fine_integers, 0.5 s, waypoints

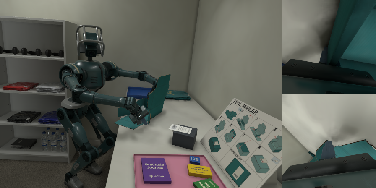R 630 -146 31, 17 66 -73, -59 -53 -61, 0. L 490 193 21, -28 0 -96, -3 -100 1, 10. Base. Camera 1107 -1132 502, -45 86 -25, 87 48 7
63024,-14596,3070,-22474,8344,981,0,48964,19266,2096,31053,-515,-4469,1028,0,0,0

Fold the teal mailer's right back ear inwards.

64248,-11230,2296,-22487,8361,933,35,48476,19708,462,30842,-339,-5846,619,-8,-11,-4
